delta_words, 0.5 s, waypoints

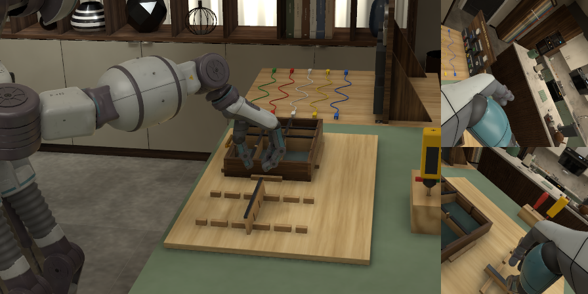R 63 682 1561, -1 100 1, 100 1 3, 18, tips 21 39 153, 30 77 154, 6 77 154. L 67 150 1802, 64 21 -74, -63 -40 -66, 119, tips 21 14 152, 30 -130 154, 6 -130 154. Camera 807, -1 38 92, 100 3 0

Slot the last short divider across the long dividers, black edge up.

R left 10 down 23 near 58 cw 14t500500500i500500500m500501500 L down 1 tipaway 0
